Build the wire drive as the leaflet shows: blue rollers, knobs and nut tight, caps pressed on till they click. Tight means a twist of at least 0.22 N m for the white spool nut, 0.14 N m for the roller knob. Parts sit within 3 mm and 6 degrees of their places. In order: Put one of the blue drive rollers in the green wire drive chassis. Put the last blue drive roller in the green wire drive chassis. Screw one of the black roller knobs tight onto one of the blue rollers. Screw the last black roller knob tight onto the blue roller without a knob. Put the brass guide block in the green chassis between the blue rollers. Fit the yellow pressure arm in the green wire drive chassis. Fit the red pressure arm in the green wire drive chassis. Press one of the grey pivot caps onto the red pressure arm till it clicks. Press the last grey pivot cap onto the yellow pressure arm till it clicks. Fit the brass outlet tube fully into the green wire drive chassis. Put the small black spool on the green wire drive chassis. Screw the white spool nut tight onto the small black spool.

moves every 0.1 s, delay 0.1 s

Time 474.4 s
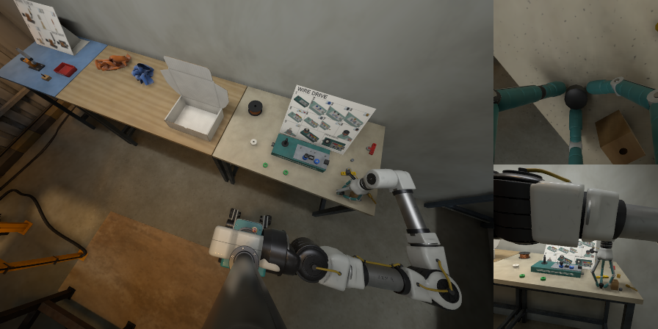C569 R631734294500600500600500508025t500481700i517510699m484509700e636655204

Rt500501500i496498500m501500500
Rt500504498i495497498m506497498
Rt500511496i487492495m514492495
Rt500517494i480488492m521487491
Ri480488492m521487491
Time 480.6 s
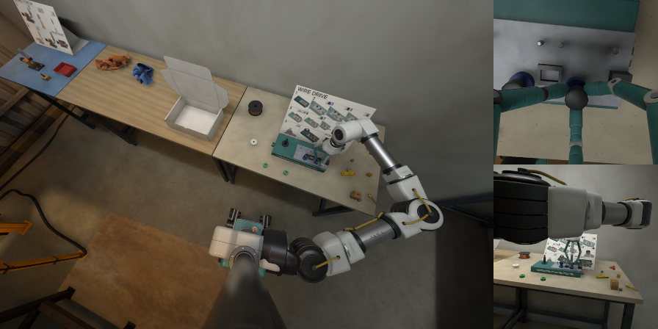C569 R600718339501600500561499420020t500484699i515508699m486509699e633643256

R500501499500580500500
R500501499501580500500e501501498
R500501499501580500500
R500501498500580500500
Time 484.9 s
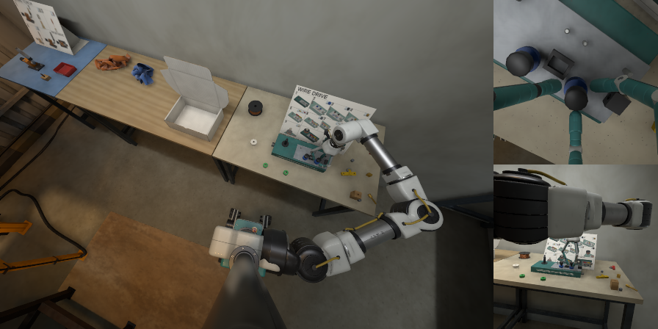C569 R600719338501600500598499478037t500475700i522512699m478512700e633643256

R499500499500418500500e501503498
R498500499500418500500
R499500499500418500500
R498500499500417500500
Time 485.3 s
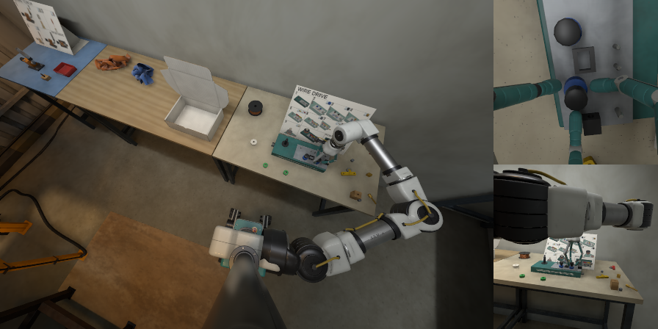C569 R600719338501600501580499560037t500475700i522512699m478512700e633644255

R499500499499421500500
R498500499500442500500
R498499499500465500500
R498500499
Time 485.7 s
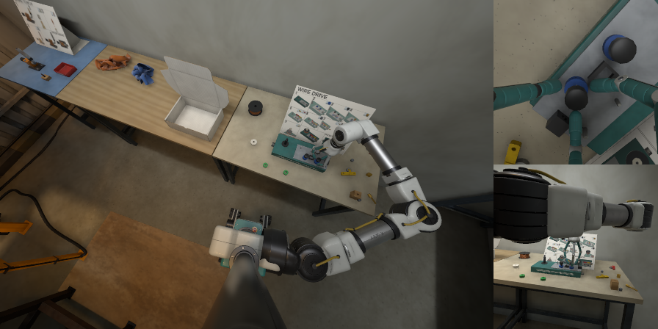C569 R600719339500600501510499599037t500475700i522512699m478512700e633645255

hold
hold
hold
Rt500504500i498499501m503499500
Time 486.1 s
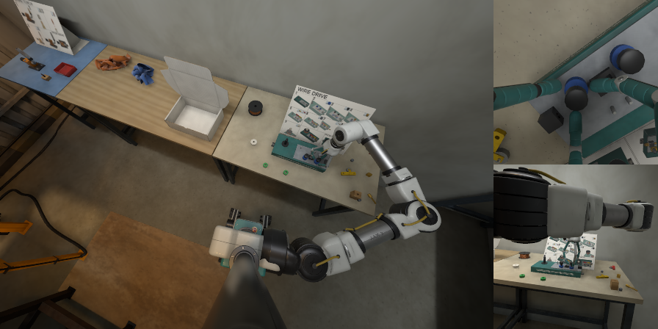C569 R600719339500600501497499600037t500475700i522512699m478512700e633645255

R498500499500501500500t500506500i496498501m505498500
Rt500506500i496498500m505497500
Rt500506500i495497500m505497500
R498500499500501499500t500506500i495497500m505497500
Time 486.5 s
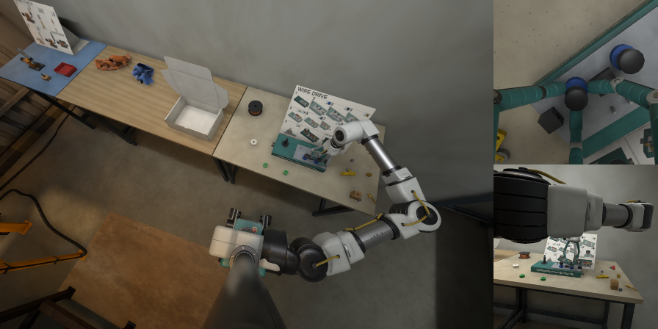C569 R600719339500600501497499600026t500482700i518510700m483510700e633645255

R498499499500505499500t500501500i495497500m501499500
R498500499500525500500t500505498i495497498m505497498e500498500
R498500500500547500500t500512496i487492495m513492495
R498500499500566500500t500515495i483491493m517489493
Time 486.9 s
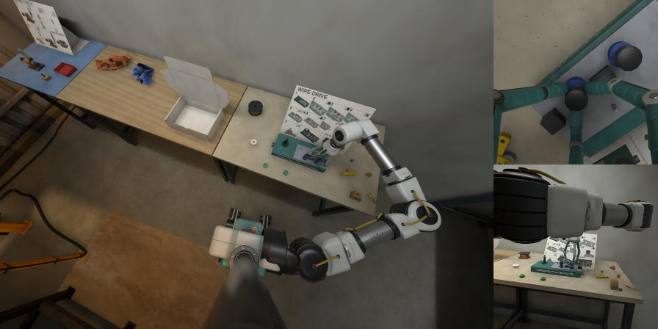C569 R600719338500600501509499600022t500484700i516508700m485510700e633645255

R498499500500576500500
R498499499500580500500i482492493
R499499499501582500500t500515494i480491492m518487492e500500500
R499499499501582500500t500517494i478490491m520486491
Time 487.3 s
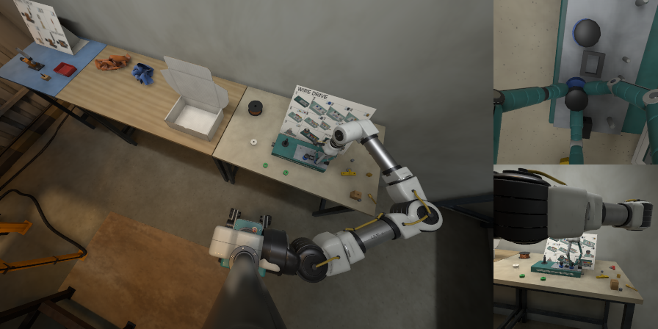C569 R600719338500600500577500564021t500484699i515508700m486509699e633644255

R499499499500582500500t500519493i476489490m522485490
R499499499500582500500
R499499499500583500500
R499499499500583499500e500502501
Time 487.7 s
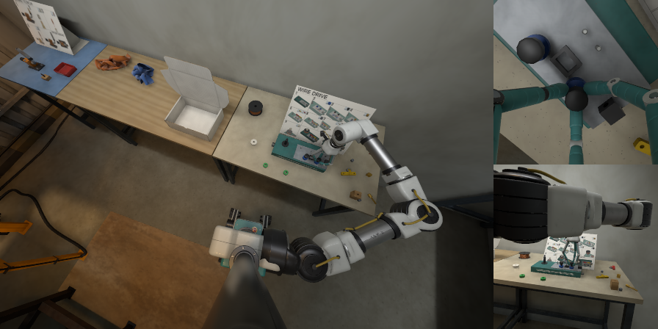C569 R600720339500600500599500483020t500485699i515508699m486509699e633644256

R499499499500583499500
R499499498500583500500e500498500
R499499498500583500500
R499499498500583500500
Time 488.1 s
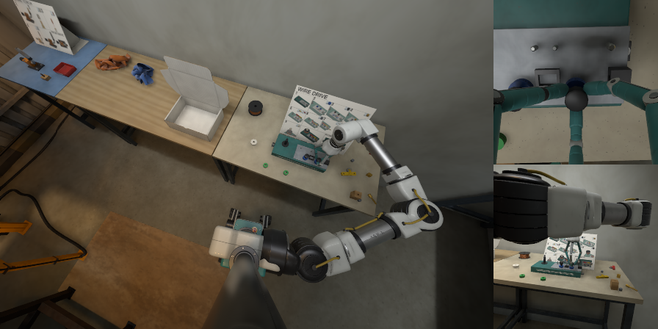C569 R600719338501600499550499414020t500485699i515508699m486509699e633643256

R499499498500582500500
R498499498500582500500
R498499498500582500500e500502501
R498499498500583500500
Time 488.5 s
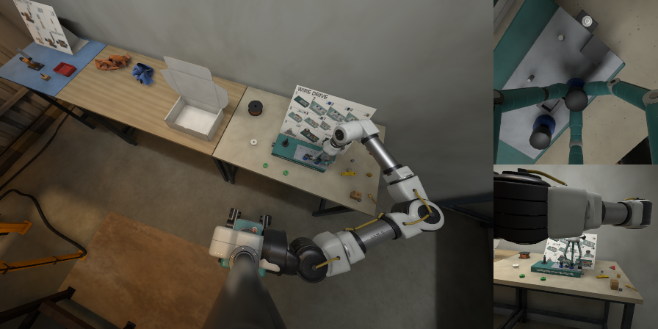C569 R600719338500600500467500406020t500484699i515508699m485509699e633642255

R498499498500583500500
R498499498500583500500i476490490m522484490e500500501
R498499498500582500500
R498499499500582500500
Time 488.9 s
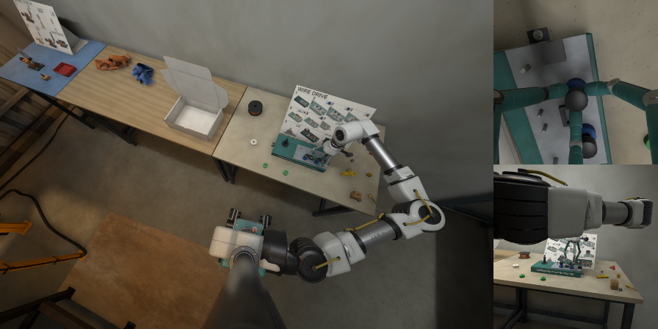C569 R600719338500600500406499465020t500485699i514508699m485508699e633642255

R497499499500582500500
R498499499500583500500e500500501
R498499499500579500500
R498499499500559500500
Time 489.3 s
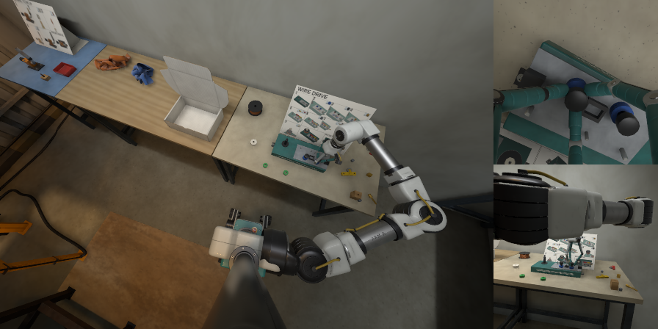C569 R600719338500600500413500549020t500485699i514509699m485508699e633641255

R498499500500535500500
hold
hold
hold
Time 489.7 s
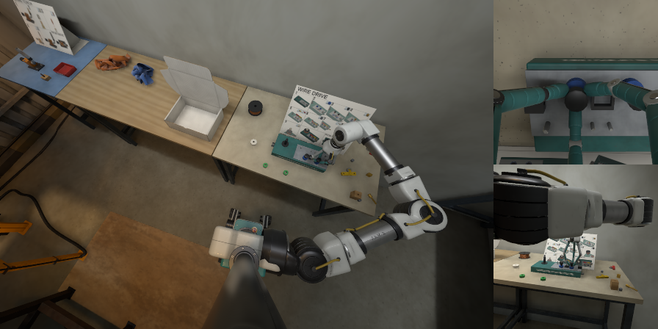C569 R600719338500600500439500579020t500485699i514509699m485508699e633641255

hold
Rt500514495i483491493m517489493
Rt500505499i494497498m506496498
R498499499500499500500t500499500i500501500m499500500
R498499499500495500500t500499500i501501500m499501500
R498499499500475500500t500499500i501501500m499501500
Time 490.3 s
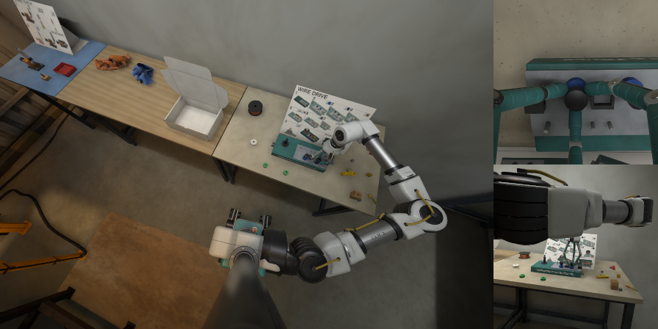C569 R600719338500600500439500579024t500483700i516509700m483509700e633641255

R498500499500452500500t500498500i501501500m498501500
R498500499500433500500t500495500i504503500m496503500e500504502
R499500499500423500500t500493500i505503500m496503500
R499500499500420500500t500495500
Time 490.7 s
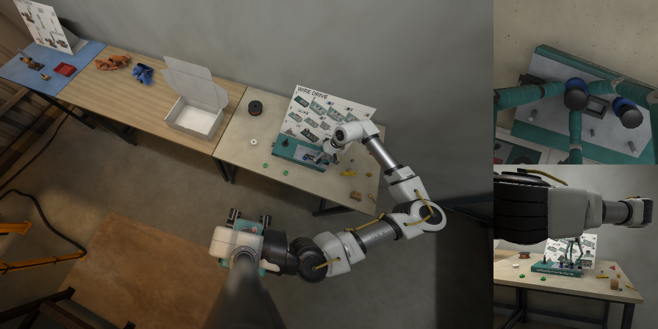C569 R600719338499600500410499543032t500478700i519512700m480511700e633641255

R498500499500418500500t500498500
R498500499500418500500i501500500e500505502
R498500499500418500500
R498500499500418499500
